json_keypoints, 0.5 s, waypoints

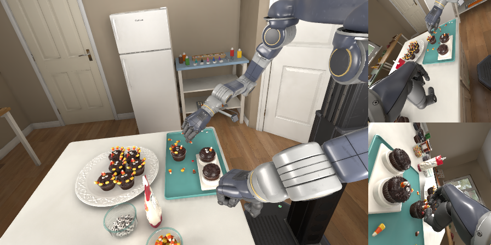R 493 -11 88, 56 -6 -83, 47 84 26, 1, tips 17 34 107, 19 56 108, 7 44 65, -10 43 58, -22 41 52. L 388 349 148, -1 -1 -100, -58 82 0, 10, tips 17 -29 106, 18 -63 107, 6 -44 74, -10 -40 66, -21 -39 59. Base. Camera 495 651 575, 1 -86 -52, -99 5 -10
{"right": {"points": [426.0, -3.9, 187.2, 488.2, -19.9, 85.3, 498.1, -2.3, 90.8], "thumb": [17.5, 34.0, 106.5], "index": [18.7, 55.7, 108.2], "middle": [6.8, 44.3, 64.8], "ring": [-10.2, 42.6, 57.6], "little": [-22.0, 41.4, 52.1]}, "left": {"points": [388.5, 350.3, 267.9, 379.3, 361.6, 147.9, 396.4, 337.3, 148.0], "thumb": [17.5, -28.7, 106.0], "index": [17.7, -63.4, 107.3], "middle": [6.3, -43.5, 73.8], "ring": [-9.8, -40.0, 65.8], "little": [-21.3, -39.2, 59.2]}, "base": [0.0, 0.0, 0.000]}

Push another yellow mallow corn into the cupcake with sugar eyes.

{"right": {"points": [374.3, 27.4, 158.5, 457.3, 27.4, 71.2, 461.1, 46.3, 77.2], "thumb": [18.4, 38.3, 104.2], "index": [19.5, 51.2, 105.9], "middle": [6.7, 44.2, 65.3], "ring": [-10.3, 42.8, 57.5], "little": [-21.7, 41.4, 52.0]}, "left": {"points": [388.6, 350.1, 267.9, 379.7, 360.9, 147.9, 396.0, 337.7, 148.0], "thumb": [17.5, -30.4, 106.1], "index": [17.7, -63.6, 108.1], "middle": [6.3, -43.8, 74.9], "ring": [-9.8, -40.0, 66.6], "little": [-21.1, -39.1, 60.3]}, "base": [0.1, -0.1, 0.000]}
